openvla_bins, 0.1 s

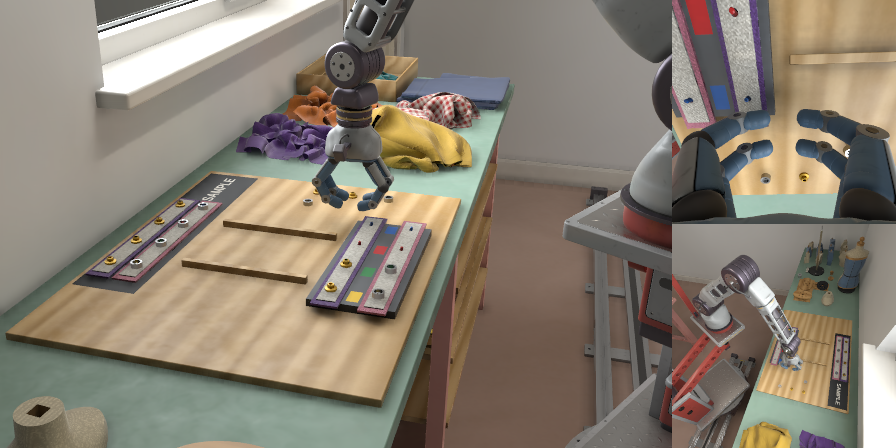R 29 -32 1384, -1 92 40, -96 -12 26, 25, tips 19 -21 130, 18 21 130, -18 20 131, -18 -20 131. Base. Camera 581, 0 -91 -41

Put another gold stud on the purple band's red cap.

130 121 144 128 128 128 51 128 128 128 128 128 128 128 128 128 128 128 128 128 128 128
